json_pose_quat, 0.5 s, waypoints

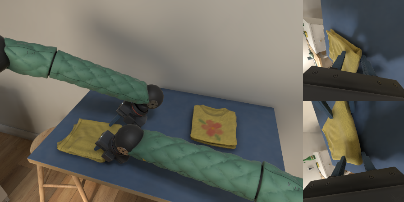R 652 115 34, 16 64 -75, 6 -76 -64, 47. L 780 130 34, -26 61 -75, 6 -76 -64, 47. Camera 239 -243 669, 73 30 -61, 38 -92 0
{"right": {"position": [0.652, 0.115, 0.034], "rotation": [0.344, -0.935, 0.000, -0.084], "gripper": 0.047}, "left": {"position": [0.780, 0.130, 0.034], "rotation": [0.336, -0.933, -0.071, 0.111], "gripper": 0.047}}

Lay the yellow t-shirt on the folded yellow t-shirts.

{"right": {"position": [0.652, 0.111, 0.029], "rotation": [0.345, -0.935, 0.000, -0.084], "gripper": 0.037}, "left": {"position": [0.780, 0.129, 0.029], "rotation": [0.338, -0.932, -0.071, 0.112], "gripper": 0.035}}
